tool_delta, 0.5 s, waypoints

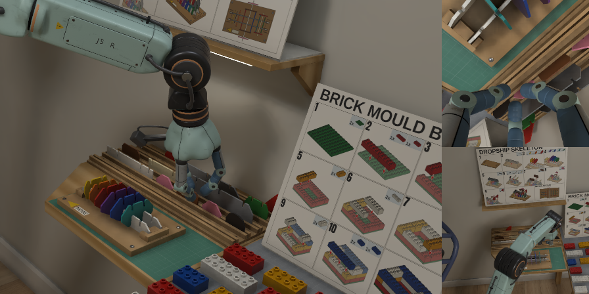R 3 483 949, 12 97 21, 42 -25 87, 15, tips 0 -16 147, 14 8 147, -14 8 147. Base. Camera 1322, 4 39 92, 99 -10 0

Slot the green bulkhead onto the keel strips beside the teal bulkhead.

R464533511486497564499i500501499m500500499 B500500500
